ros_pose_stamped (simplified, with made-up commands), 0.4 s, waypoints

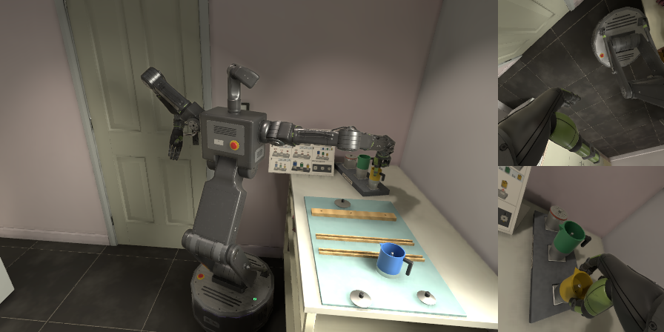R 365 -666 125, 1 1 -100, 100 -3 1, 46, tips 16 19 124, 24 79 125, 6 80 124, -9 41 63, -21 39 57. L 25 379 162, -88 -37 -30, -21 -25 94, 96, tips 15 12 123, 21 -106 124, 4 -106 125, -13 -107 122, -28 -104 102. Base. Camera -1175 -651 785, 82 39 -42, 44 -90 2
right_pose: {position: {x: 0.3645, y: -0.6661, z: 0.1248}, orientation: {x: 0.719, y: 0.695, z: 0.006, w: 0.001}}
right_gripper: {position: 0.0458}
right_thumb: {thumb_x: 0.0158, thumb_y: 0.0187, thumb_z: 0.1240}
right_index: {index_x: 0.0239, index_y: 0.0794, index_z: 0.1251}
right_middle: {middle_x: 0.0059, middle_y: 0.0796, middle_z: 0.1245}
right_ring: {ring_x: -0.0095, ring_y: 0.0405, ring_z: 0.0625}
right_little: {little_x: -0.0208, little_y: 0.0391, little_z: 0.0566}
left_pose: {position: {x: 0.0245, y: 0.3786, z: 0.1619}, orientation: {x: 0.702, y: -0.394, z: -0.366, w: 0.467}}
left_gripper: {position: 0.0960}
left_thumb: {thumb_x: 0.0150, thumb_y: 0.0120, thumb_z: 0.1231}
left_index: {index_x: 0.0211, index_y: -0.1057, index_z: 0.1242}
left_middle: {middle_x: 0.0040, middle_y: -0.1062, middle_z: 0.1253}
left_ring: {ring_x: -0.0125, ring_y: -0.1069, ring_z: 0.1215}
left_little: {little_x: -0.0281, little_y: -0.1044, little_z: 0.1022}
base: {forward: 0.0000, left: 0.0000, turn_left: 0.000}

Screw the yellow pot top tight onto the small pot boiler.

right_pose: {position: {x: 0.3634, y: -0.6654, z: 0.1241}, orientation: {x: 0.812, y: 0.584, z: 0.003, w: 0.001}}
right_gripper: {position: 0.0310}
right_thumb: {thumb_x: 0.0162, thumb_y: 0.0371, thumb_z: 0.1202}
right_index: {index_x: 0.0224, index_y: 0.0665, index_z: 0.1243}
right_middle: {middle_x: 0.0060, middle_y: 0.0669, middle_z: 0.1230}
right_ring: {ring_x: -0.0105, ring_y: 0.0405, ring_z: 0.0585}
right_little: {little_x: -0.0204, little_y: 0.0391, little_z: 0.0529}
left_pose: {position: {x: 0.0246, y: 0.3786, z: 0.1619}, orientation: {x: 0.702, y: -0.394, z: -0.366, w: 0.467}}
base: {forward: 0.0001, left: 0.0001, turn_left: 0.000}
